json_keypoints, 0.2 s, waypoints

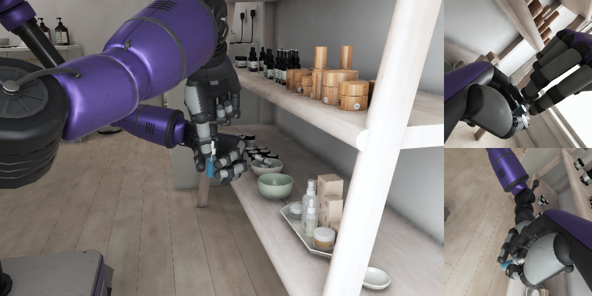R 681 -75 214, 4 -10 -99, 19 98 -9, 25, tips 26 57 217, 42 107 220, 11 110 220, -18 72 111, -38 68 102. L 690 -70 153, -45 -89 -9, -89 45 1, 22, tips 28 -59 217, 41 -108 219, 11 -108 219, -18 -75 98, -39 -73 89. Camera 566 -1000 487, 16 94 -29, 98 -17 -3
{"right": {"points": [676.8, -62.3, 333.0, 677.1, -96.7, 215.8, 685.6, -52.6, 211.6], "thumb": [26.5, 57.1, 217.3], "index": [41.8, 106.9, 220.0], "middle": [11.5, 110.0, 219.5], "ring": [-17.7, 71.6, 111.0], "little": [-37.6, 68.0, 101.6]}, "left": {"points": [743.5, 36.7, 164.5, 670.7, -60.4, 153.5, 708.5, -79.5, 153.3], "thumb": [28.4, -59.1, 217.1], "index": [41.4, -107.8, 219.4], "middle": [11.5, -107.5, 218.9], "ring": [-17.8, -75.2, 97.7], "little": [-38.9, -73.5, 88.9]}}

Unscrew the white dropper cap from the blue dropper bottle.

{"right": {"points": [673.9, -62.3, 333.0, 669.1, -92.4, 215.0, 690.4, -54.7, 212.5], "thumb": [26.2, 57.2, 217.1], "index": [41.8, 106.8, 220.0], "middle": [10.4, 105.0, 218.5], "ring": [-17.3, 71.1, 113.5], "little": [-36.6, 68.0, 104.6]}, "left": {"points": [732.0, 42.7, 161.7, 675.9, -63.8, 152.9, 701.0, -73.7, 152.7], "thumb": [27.4, -78.1, 212.1], "index": [39.4, -96.3, 216.0], "middle": [10.5, -98.0, 215.3], "ring": [-17.4, -75.2, 97.4], "little": [-37.8, -72.7, 89.1]}}
